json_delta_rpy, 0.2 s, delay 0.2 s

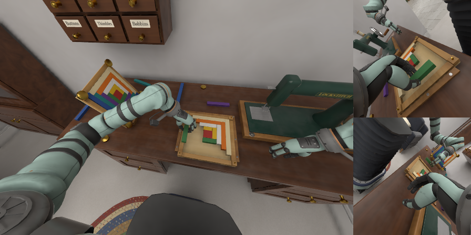R 399 -306 76, 0 0 -100, 0 100 0, 26, tips 13 20 104, 20 59 105, 6 59 105. L 455 42 66, 2 -1 -100, 2 100 -1, 15, tips 13 -26 104, 19 -54 105, 5 -54 105. Base. Head 11 41. Camera 201 9 514, 56 15 -81, 19 -98 -5

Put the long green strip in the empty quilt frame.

{"left": {"position": {"x": 7.9, "y": -12.4, "z": -7.5}, "rotation": {"roll": 0.3, "pitch": 0.4, "yaw": 0.1}, "grip": 0.00}}
